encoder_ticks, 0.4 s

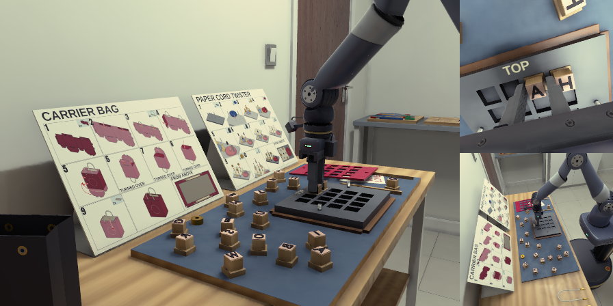R joints 16 46 89 0 44 -16, 503 -127 56, 1 0 -100, 0 -100 0, 30. Torso joints 511. Base. Camera 154 784 337, 54 -82 -20, -84 -55 -1
2232,2576,3058,2051,2552,1863,30,511,0,0,2048

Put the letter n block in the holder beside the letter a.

2232,2571,3057,2051,2558,1863,37,511,0,0,2048
